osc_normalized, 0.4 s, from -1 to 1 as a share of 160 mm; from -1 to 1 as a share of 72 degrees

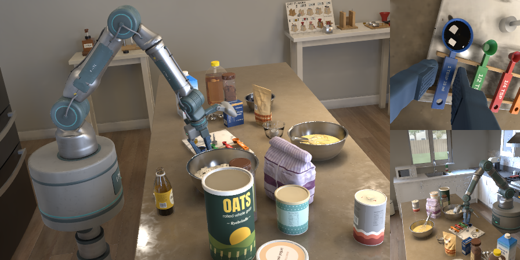R 543 21 45, 18 24 -96, 92 31 25, 26. Base. Camera 506 -1684 853, 0 92 -39, 99 -4 -10

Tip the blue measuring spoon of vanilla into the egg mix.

[-0.001, -0.006, -0.040, 0.000, 0.000, 0.000, 0.43, 0.000, 0.000, 0.000]
